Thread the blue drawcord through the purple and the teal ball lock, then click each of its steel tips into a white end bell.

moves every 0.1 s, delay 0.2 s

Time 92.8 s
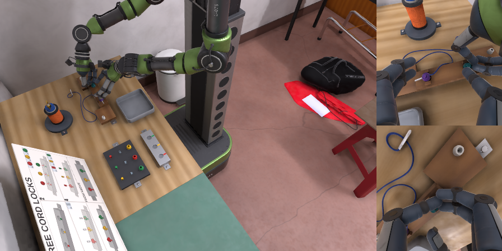C556 R387747473500600500517501599000t500496629i512504630m488505630e463663529 L401736457428564475476511596081t500549646i512452646m488452646e522663432

hold
hold
hold
hold
hold
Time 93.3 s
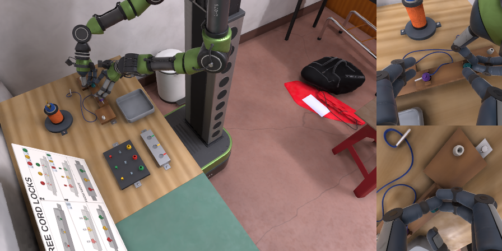C556 R387747473500600500517501599000t500496629i512504630m488505630e463663529 L401736457428564475476511596081t500549646i512452646m488452646e522663432

hold
hold
hold
hold
hold
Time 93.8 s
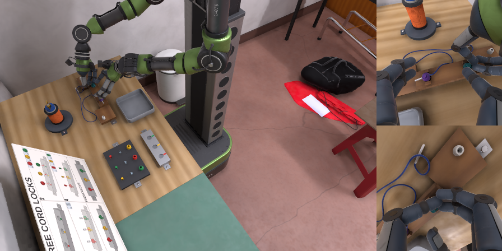C556 R387747473500600500517501599000t500496629i512504630m488505630e463663529 L401736457428564475476511596081t500549646i512452646m488452646e522663432

hold
hold
hold
hold
hold
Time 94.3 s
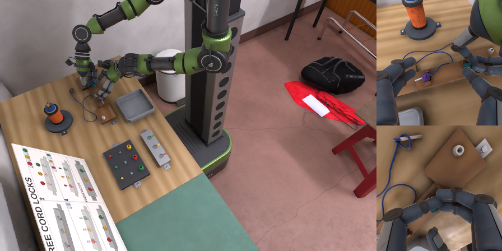C556 R387747473500600500517501599000t500496629i512504630m488505630e463663529 L401736457428564475476511596081t500549646i512452646m488452646e522663432

hold
hold
hold
hold
hold
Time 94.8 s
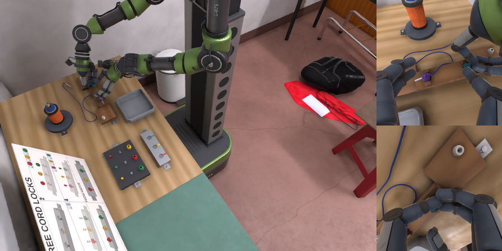C556 R387747473500600500517501599000t500496629i512504630m488505630e463663529 L401736457428564475476511596081t500549646i512452646m488452646e522663432

hold
hold
hold
hold
hold
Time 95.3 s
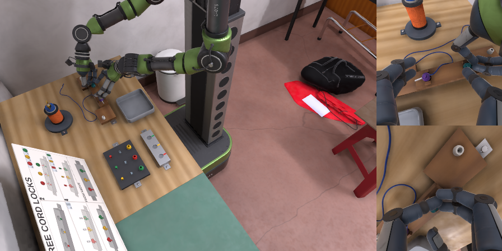C556 R387747473500600500517501599000t500496629i512504630m488505630e463663529 L401736457428564475476511596081t500549646i512452646m488452646e522663432

hold
hold
hold
hold
hold
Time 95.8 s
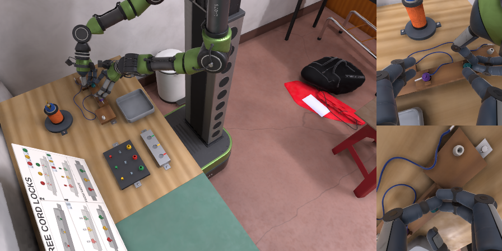C556 R387747473500600500517501599000t500496629i512504630m488505630e463663529 L401736457428564475476511596081t500549646i512452646m488452646e522663432

hold
hold
hold
hold
hold
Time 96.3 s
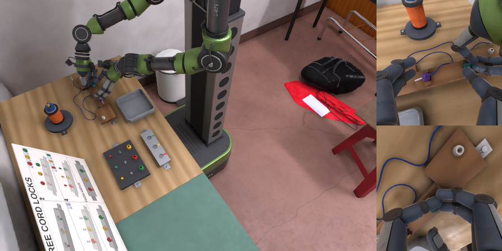C556 R387747473500600500517501599000t500496629i512504630m488505630e463663529 L401736457428564475476511596081t500549646i512452646m488452646e522663432

hold
hold
hold
hold
hold
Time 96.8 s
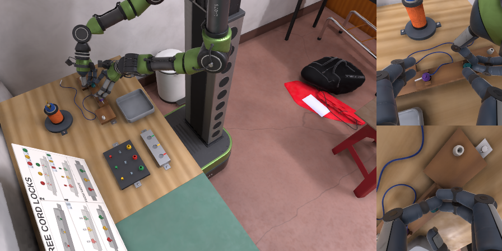C556 R387747473500600500517501599000t500496629i512504630m488505630e463663529 L401736457428564475476511596081t500549646i512452646m488452646e522663432

hold
hold
hold
hold
hold
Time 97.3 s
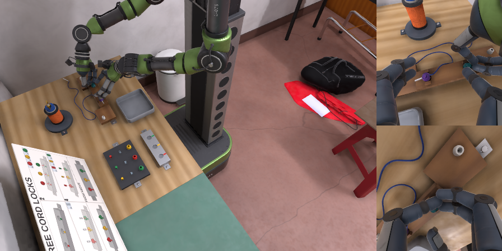C556 R387747473500600500517501599000t500496629i512504630m488505630e463663529 L401736457428564475476511596081t500549646i512452646m488452646e522663432

hold
hold
hold
hold
hold
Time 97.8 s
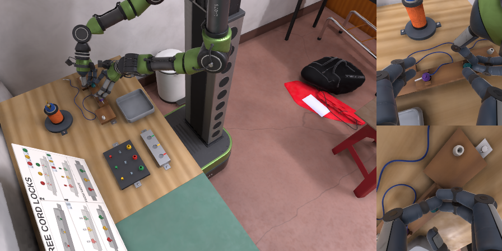C556 R387747473500600500517501599000t500496629i512504630m488505630e463663529 L401736457428564475476511596081t500549646i512452646m488452646e522663432

hold
hold
hold
hold
hold
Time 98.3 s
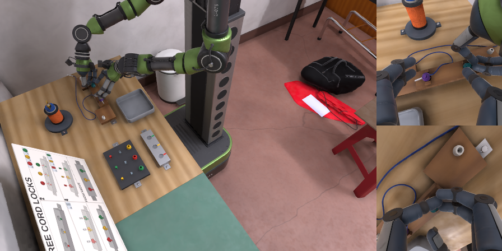C556 R387747473500600500517501599000t500496629i512504630m488505630e463663529 L401736457428564475476511596081t500549646i512452646m488452646e522663432

hold
hold
hold
hold
hold
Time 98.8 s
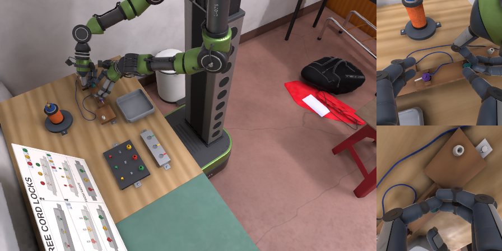C556 R387747473500600500517501599000t500496629i512504630m488505630e463663529 L401736457428564475476511596081t500549646i512452646m488452646e522663432

hold
hold
hold
hold
hold
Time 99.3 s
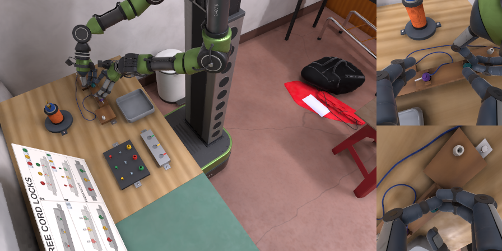C556 R387747473500600500517501599000t500496629i512504630m488505630e463663529 L401736457428564475476511596081t500549646i512452646m488452646e522663432

hold
hold
hold
hold
hold
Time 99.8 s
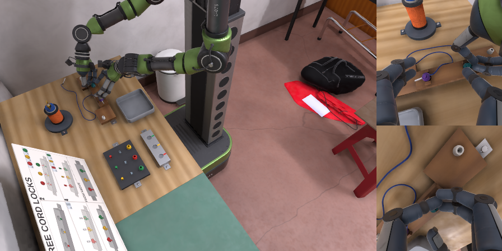C556 R387746473500600500517501599000t500496629i512504630m488505630e463663529 L401736457428564475476511596081t500549646i512452646m488452646e522663432

hold
L502499493500500499500
L502500485501499497500
L503500474501499495500
L503502467501498494500
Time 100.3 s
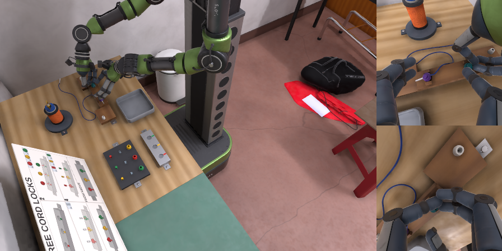C556 R387747473500600499517501599000t500496629i512504630m488505630e463663529 L401736455429565475476511596081t500549646i512452646m488452646e522663432

L503507466501498494500
L503512471
L503514481
L502513489
L502509495
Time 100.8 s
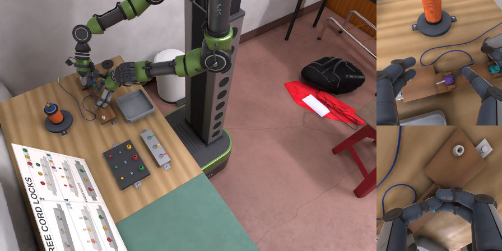C556 R387747473500600500517501599000t500496629i512504630m488505630e463663529 L403740442434571475475511596081t500549646i512452646m488452646e523663433

L501506498
Rt500501499
hold
hold
hold
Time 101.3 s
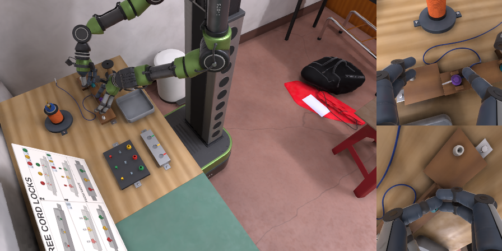C556 R387747473500600500517501599000t500496629i512504630m488505630e463663529 L403742442434571474474511596081t500549646i512452646m488452646e522663433

Rt500502500
hold
hold
hold
Rt500501499
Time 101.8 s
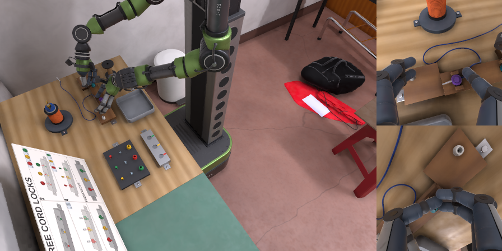C556 R387746473500600500517501599000t500496629i512504630m488505630e463663529 L403742442434571474474511596081t500549646i512452646m488452646e522663433

hold
L501501500
L501502500
hold
hold
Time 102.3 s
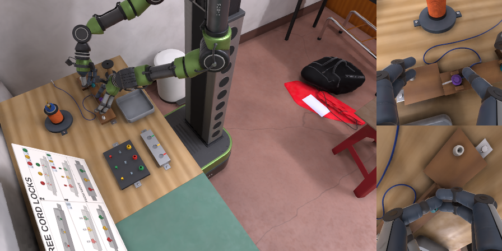C556 R387746473500600500517501599000t500496629i512504630m488505630e463663529 L403742442434570474474511596081t500549646i512452646m488452646e522663433

Lt500500499
hold
hold
Lt500499500
hold
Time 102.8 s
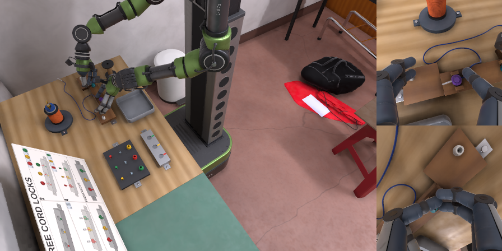C556 R387746473500600499517501599000t500496629i512504630m488505630e463663529 L403742442434570475474510596081t500549645i512452646m488452646e522663433

hold
hold
hold
Lt500499501
hold
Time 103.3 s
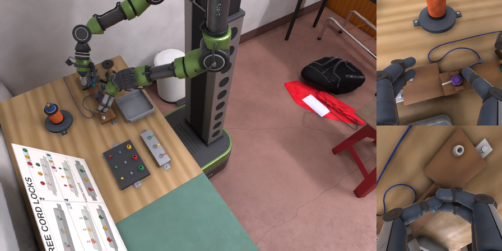C556 R387746473500600499517501599000t500496629i512504630m488505630e463663529 L403742442434570475474510596080t500549645i512452646m488452646e522663433

hold
hold
hold
hold
hold
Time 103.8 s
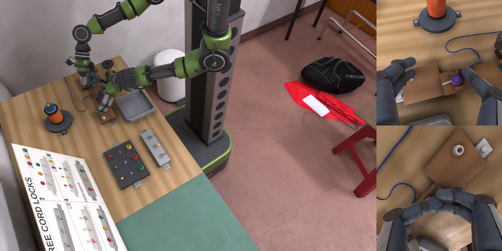C556 R387746473500600499517501599000t500496629i512504630m488505630e463663529 L403742442434570475474510596080t500549646i512452646m488452646e522663433

hold
hold
hold
hold
hold
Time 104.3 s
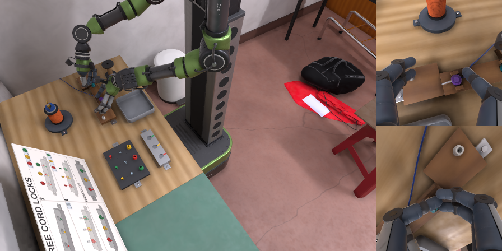C556 R387746473500600499517501599000t500496629i512504630m488505630e463663529 L403742442434570475474510596080t500549646i512452646m488452646e522663433

hold
hold
hold
hold
Lt500500499
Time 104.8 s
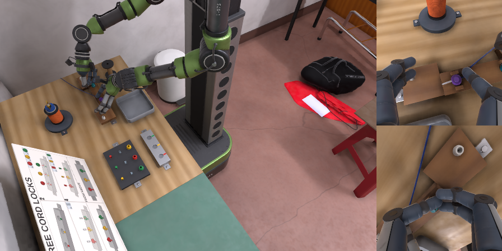C556 R387746473500600499517501599000t500496629i512504630m488505630e463663529 L403742442434570475474510596080t500549646i512452646m488452646e522663433

hold
hold
hold
hold
Lt500499501
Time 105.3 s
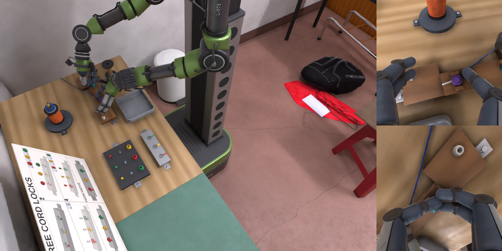C556 R387746473500600500517501599000t500496629i512504630m488505630e463663529 L403742442434570475474510596081t500549645i512452646m488452646e522663433

hold
hold
hold
hold
hold
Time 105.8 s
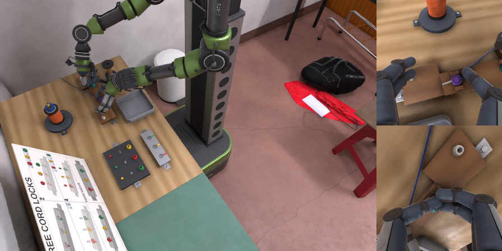C556 R387746473500600499517501599000t500496629i512504630m488505630e463663529 L403742442434570475474510596080t500549646i512452646m488452646e522663433

hold
hold
hold
hold
hold
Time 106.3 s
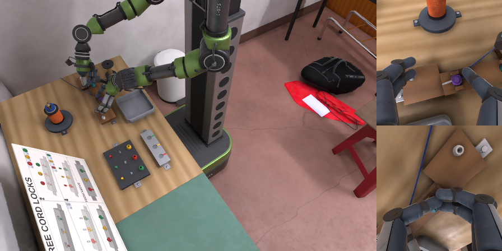C556 R387746473500600499517501599000t500496629i512504630m488505630e463663529 L403742442434570475474510596080t500549646i512452646m488452646e522663433

hold
hold
hold
hold
hold
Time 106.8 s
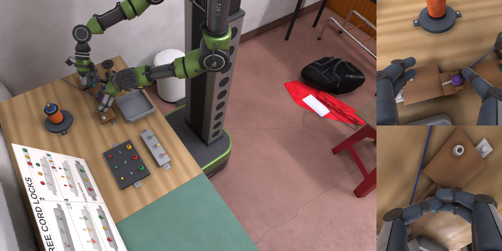C556 R387746473500600499517501599000t500496629i512504630m488505630e463663529 L403742442434570475474510596080t500549646i512452646m488452646e522663433

hold
hold
hold
hold
hold
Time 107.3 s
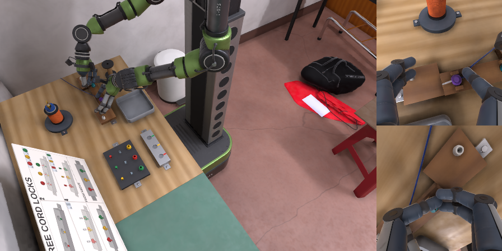C556 R387746473500600499517501599000t500496629i512504630m488505630e463663529 L403742442434570475474510596080t500549646i512452646m488452646e522663433

hold
hold
hold
hold
hold
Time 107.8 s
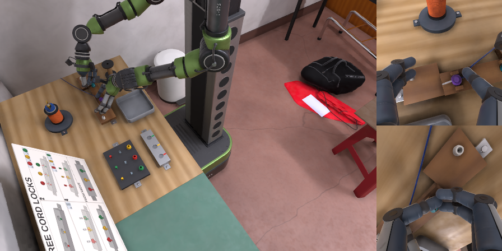C556 R387746473500600499517501599000t500496629i512504630m488505630e463663529 L403742442434570475474510596080t500549646i512452646m488452646e522663433

hold
hold
hold
R500499501t500501499
R499498502t500498500i500501500m500501500
R497494504t500493500i500507500m500505500
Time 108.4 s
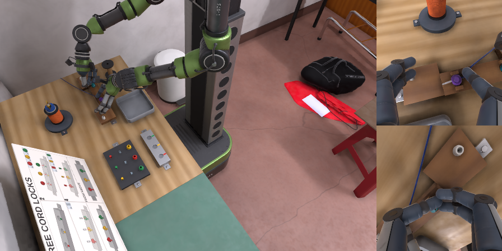C556 R387746473500600499517501599000t500496629i512504630m488505630e463663529 L403742442434570475474510596080t500549646i512452646m488452646e522663433

R495489506t500489500i500511500m500509500
R492485508499501503500t500489500i500510500m500509500
R488482508498502506500t500494500
R482483507496504510500
R477486506494506514500
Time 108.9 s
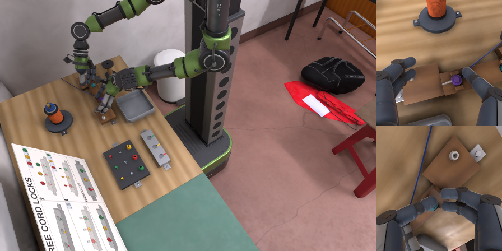C556 R385743475498600499517502598011t500485629i512514630m488513630e464663529 L403742442434570475474510596080t500549646i512452646m488452646e522663433

R474489506492507517500
R472490506491507519500
R471492507491507519500
R470494507492508517500
R468499508494509512500
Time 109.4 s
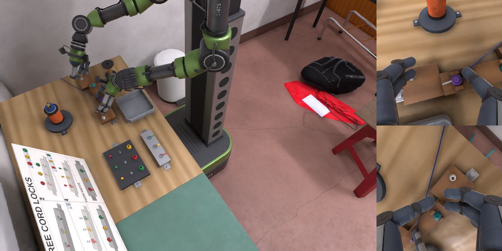C556 R374737477477597490524516596013t500484629i512515631m488515630e469662529 L403742442434570475474510596080t500549646i512452646m488452646e522663433

R465504508496509506500
R463510509499509498500
R462514509500509493500
R463516509501509490500 Lt500499500
R466515508501509489500
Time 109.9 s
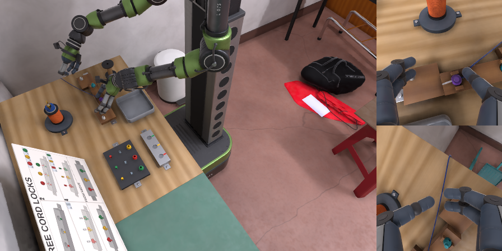C556 R358739481467593487535525590013t500484629i512515631m488515630e461663526 L403742442434570475474510596080t500549646i512452646m488452646e522663433

R473512506501507491500
R482508504501505494500
R491504503
hold
hold
